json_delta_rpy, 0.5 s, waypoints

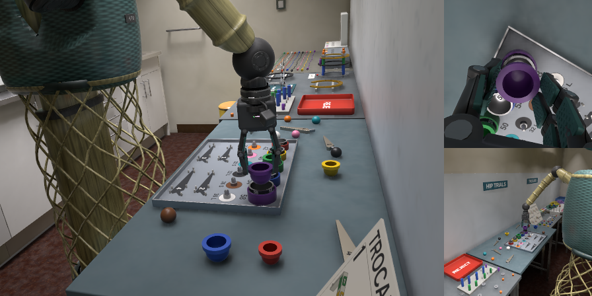R 721 -390 100, 0 0 -100, -97 -26 0, 54. Base. Camera 919 -1125 431, -34 87 -35, 94 33 -9

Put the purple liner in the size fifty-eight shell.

{"arm": {"position": {"x": -0.1, "y": -1.9, "z": -0.6}, "rotation": {"roll": -0.1, "pitch": 0.0, "yaw": 0.0}, "grip": 0.40}, "base": {"forward": 0.2, "left": 0.0, "turn_left": 0.0}}
